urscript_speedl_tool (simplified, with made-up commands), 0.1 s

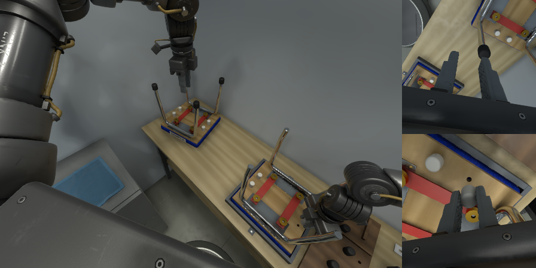R 377 642 133, 0 100 0, -4 0 -100, 20. L -58 343 525, 1 100 0, 34 0 94, 29. Base. Camera 752, 0 76 65, 100 0 0

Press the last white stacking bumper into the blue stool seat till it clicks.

right: speedl(in_tool([0.008, -0.002, 0.060, 0.00, 0.00, 0.00]), a=5)
right: rq_move(255)
left: speedl(in_tool([0.000, 0.000, 0.000, 0.00, 0.00, 0.00]), a=5)
left: rq_move(187)
set_base([0.000, 0.000, 0.00])
